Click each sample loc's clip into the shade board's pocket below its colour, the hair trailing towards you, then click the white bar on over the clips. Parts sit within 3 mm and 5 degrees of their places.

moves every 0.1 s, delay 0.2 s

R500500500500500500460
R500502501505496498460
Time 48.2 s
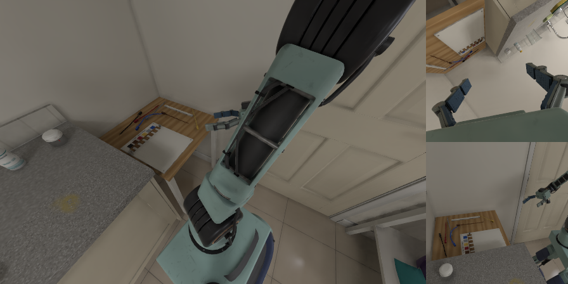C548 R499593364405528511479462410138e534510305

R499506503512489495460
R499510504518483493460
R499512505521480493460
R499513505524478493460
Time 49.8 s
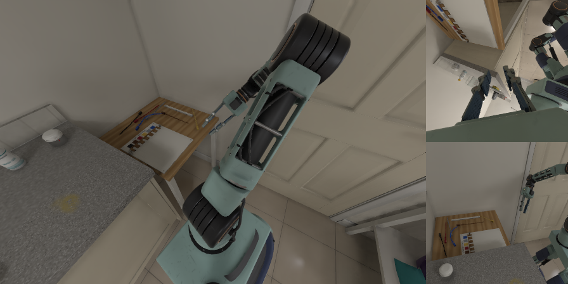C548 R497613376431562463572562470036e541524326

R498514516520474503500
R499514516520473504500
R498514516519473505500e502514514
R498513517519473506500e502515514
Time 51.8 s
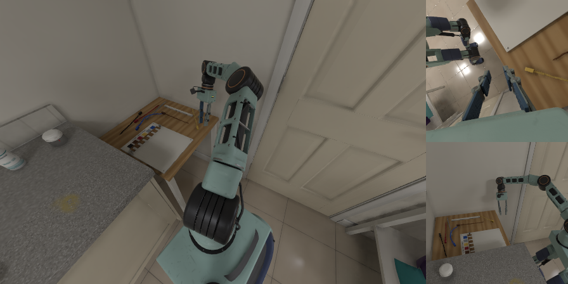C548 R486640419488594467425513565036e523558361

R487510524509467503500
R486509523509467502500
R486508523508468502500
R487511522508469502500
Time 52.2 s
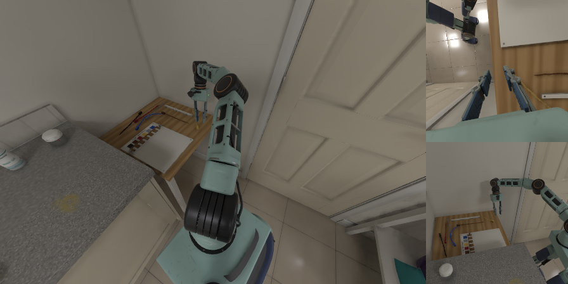C548 R480644429498597476403504522036e513564365

R488516520507470502500
R492518514506478502500
R496522505503488501500
R500516500502496501500
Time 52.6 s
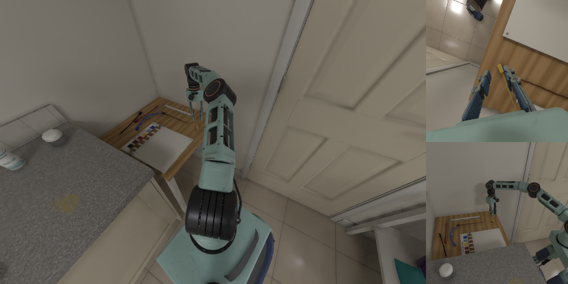C548 R475650437504599485402501481036e506569367

R500508500
hold
hold
R500502499
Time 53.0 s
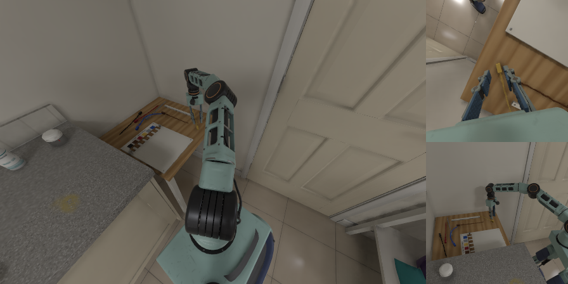C548 R475654438503599487403500477036e508570367

R499512499
R497522500500501499500e498514503
R497524501
R497519500
R499510500501500500500
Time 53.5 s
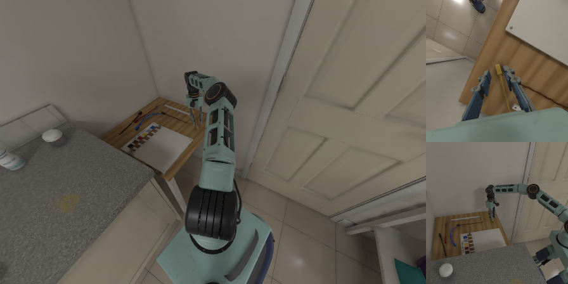C548 R475661437504599487402501478036e507575368

R499503500
R500500500
hold
hold
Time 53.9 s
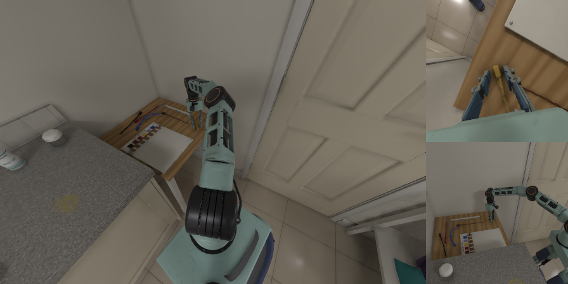C548 R474665438504599488402501478036e507576368

R500500500500500500464
hold
hold
hold
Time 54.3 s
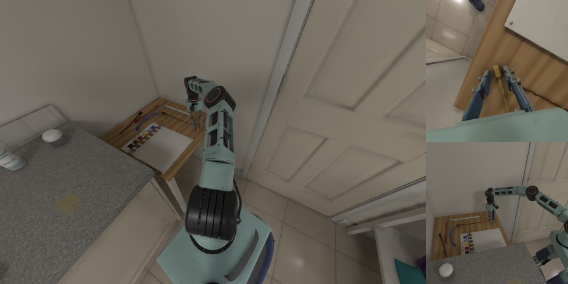C548 R474665438504599488402501478025e507576368

hold
hold
hold
hold
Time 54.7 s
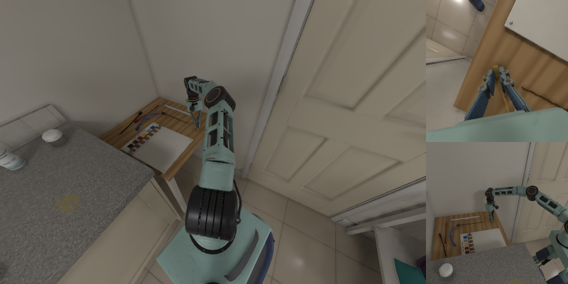C548 R474665438504599488402501478013e507576368

R500483500501500500500
R500465499502500500500
R501451499503500501500
R501449499503500501500
R500446500503500501500e507472490
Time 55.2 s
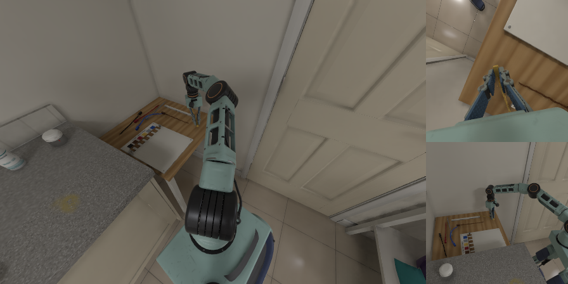C548 R474652437504600491402502478013e510567366

R499447499503501501500
R496448497503505501500
R491450495503510500500
R482457491503518500500
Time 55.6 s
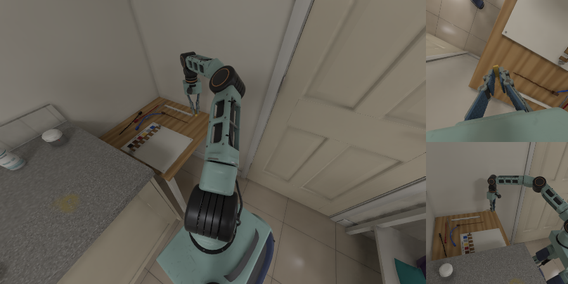C548 R473629437502600496402501481013e512553361

R474468488502526500500
R469481486502531500500
R467493485502533500500e487487495
R467499485501534500500e486491496
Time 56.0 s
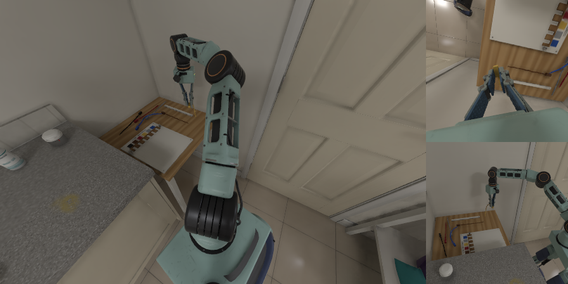C548 R463614432501600500401501516013e508543357

R467500486501534500500e483492496
R468500486501533499500e481493496
R467500485501533499500
R468501486501533499500
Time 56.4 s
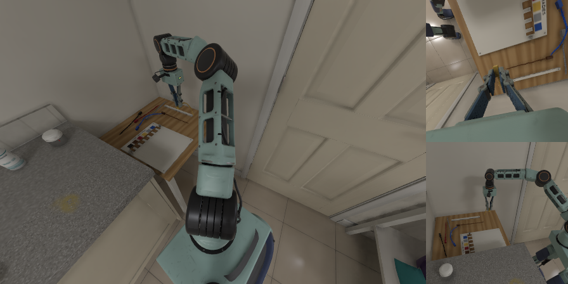C548 R449614426502600501422501563013e500540355

R468501486501534499500
R467500486501533499500
R466500486501533498500
R467500486501533498500
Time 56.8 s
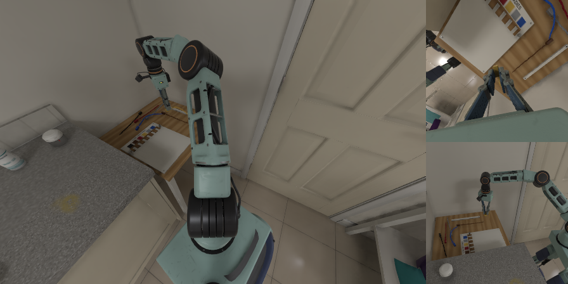C548 R435615420504600501461500592013e490538353

R467501486501534498500
R468501486501533499500e473508499
R467504486500533499500e474512499
R467514490501531501500
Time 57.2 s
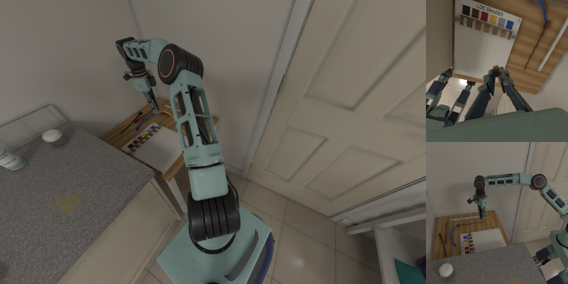C548 R420615413507600500511500599013e477540351

R467527493501527503500
R475540498502517505500
R483547503503507506500
R488550506504502507500
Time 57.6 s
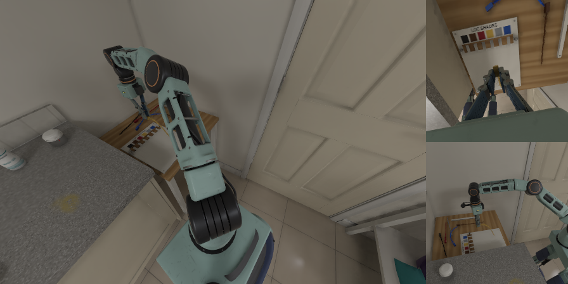C548 R407626410504600499547499588013e469546352

R488552508504500508500
R489550507504500508500e507515511
R491545507504500507500e506516510
R493535505504499505500e504512507
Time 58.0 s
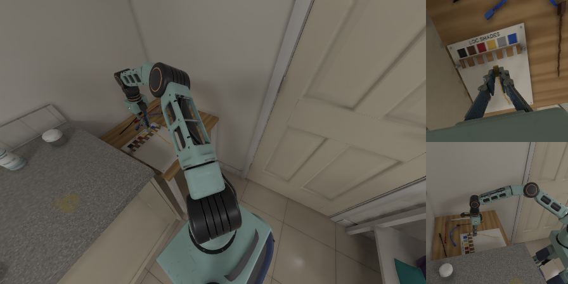C548 R402647413494600504549500587013e470552356

R495525503503499504500
R497513502
R500505501500500501500
hold
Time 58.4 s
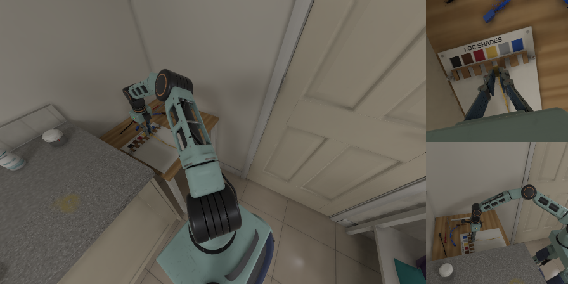C548 R399659414488599508548499588013e471557358

hold
hold
hold
R497503499
R494506499500500501500
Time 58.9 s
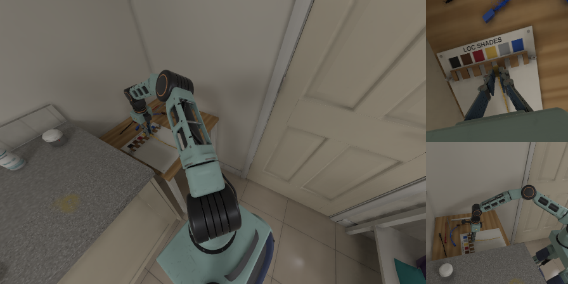C548 R399659415488599507548499587013e471557358

R494507500
R496506502
R497505502
R498506501
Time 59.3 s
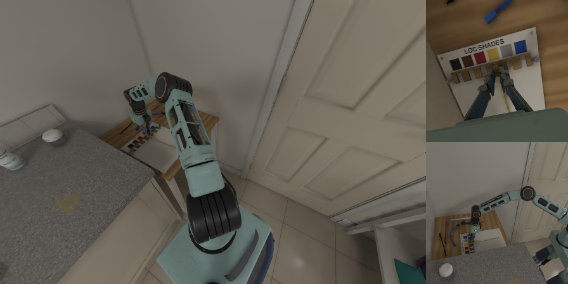C548 R397661415487599507548500587013e469559358

R500508500
R500511500
R500512500
hold
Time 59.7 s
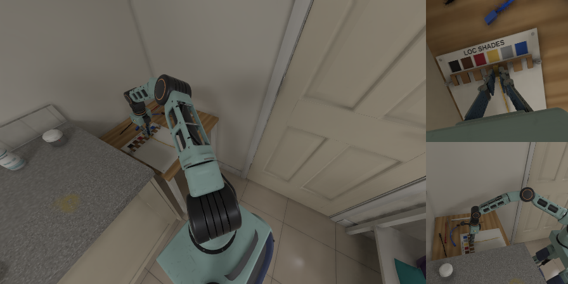C548 R396663415486599508548500587013e468560359

hold
R500506500
R500502500
R500500500
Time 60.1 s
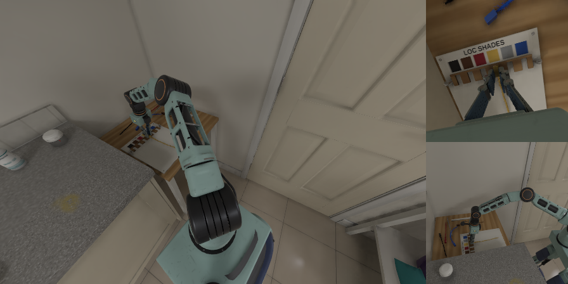C548 R396663415487599507548500587013e468560359

R500498500
hold
hold
R499499500500500500514
R499500500
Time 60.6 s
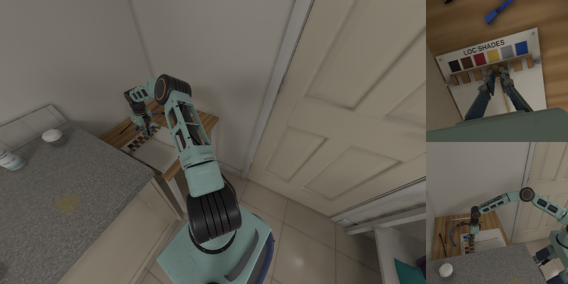C548 R397663415487599507548500587013e469560358

hold
R501501500
hold
hold
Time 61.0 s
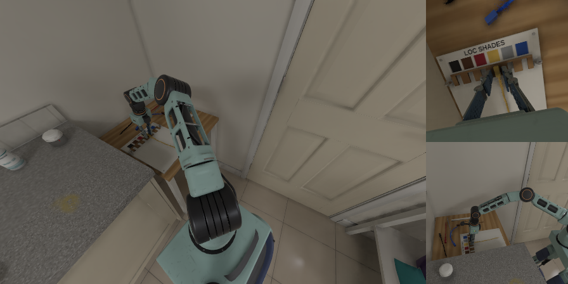C548 R396663415487599507548500587027e469560359

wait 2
R501484499501500501500
R503468498502500503500
R506465498507500512500
R509474496511500520500
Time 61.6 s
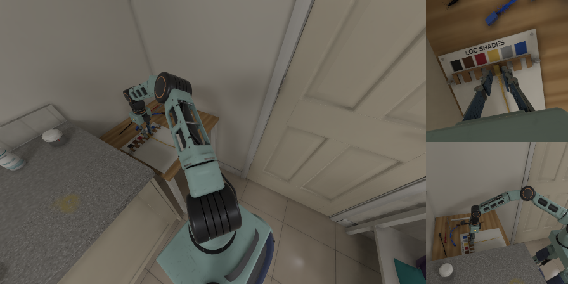C548 R397656415485598509548500587027e471554357

R510480494512500524500e554462490
R509483494513500525500e550472490
R507487496511500522500
R505491496508500517500
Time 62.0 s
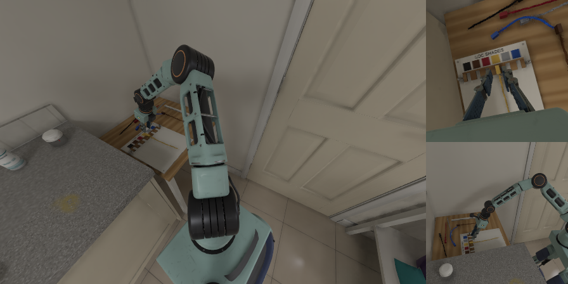C548 R401646413455585526549499587027e492537353

R502495498505500509500
hold
R499500500500500501500
hold
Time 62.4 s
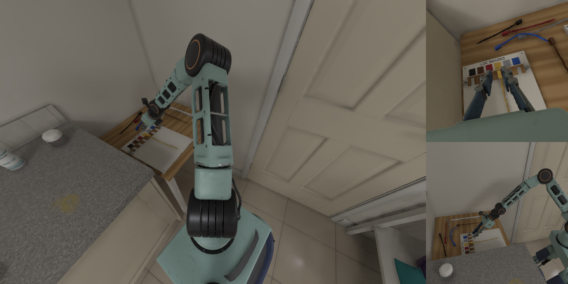C548 R402643412442574533549499587027e497534351

hold
hold
B500499501
B501496504
B502492507
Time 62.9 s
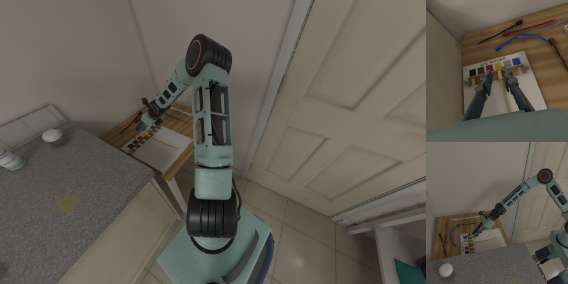C548 R402643412442574533549500587027e498534351

B503489510
B504485514
B506482517
B507478520
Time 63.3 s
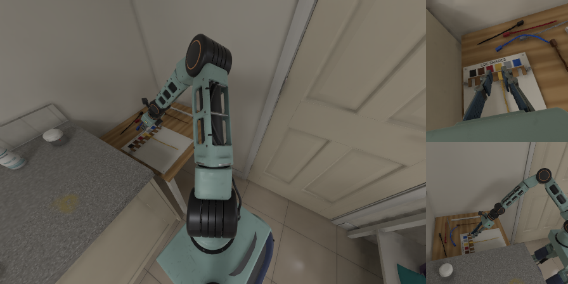C548 R402643412442574533549500587027e498534352

B507476523
B508473526
B509470528
B510468530
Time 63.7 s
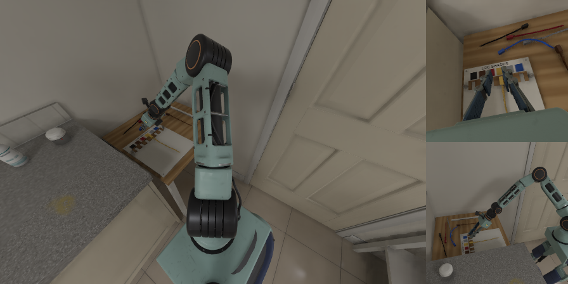C548 R402643412442574533549500587027e497534352

B510466533
B511465533
B511464534
B512462536
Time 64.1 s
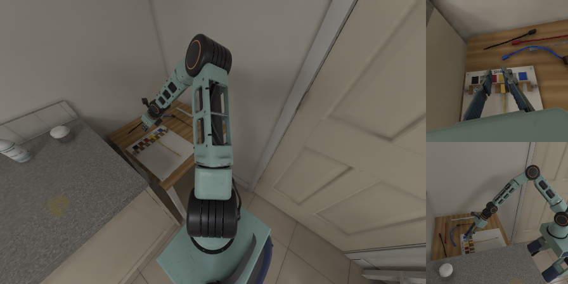C548 R402644412442574533549500587027e497534352

B512462537
B512462537
B512461537
B511462536
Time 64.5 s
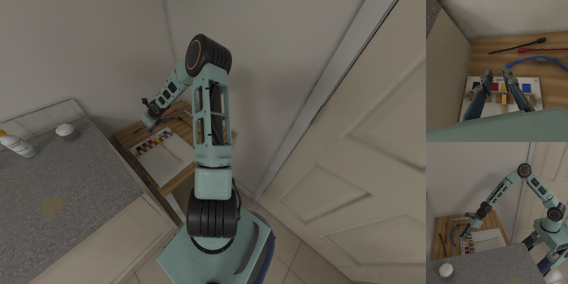C548 R402643412442574533549500587027e497534353

B511463535
B511464534
B511465533
B511466532
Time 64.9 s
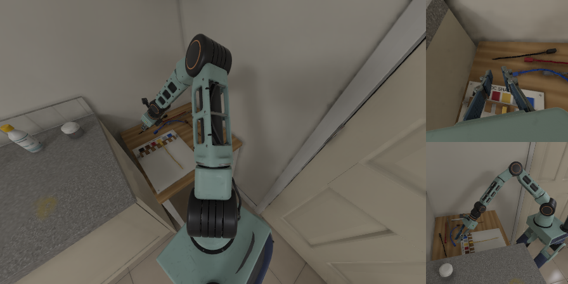C548 R402643412442574533549500587027e497534353

B510468530
B509471528
B508474526
B507476523
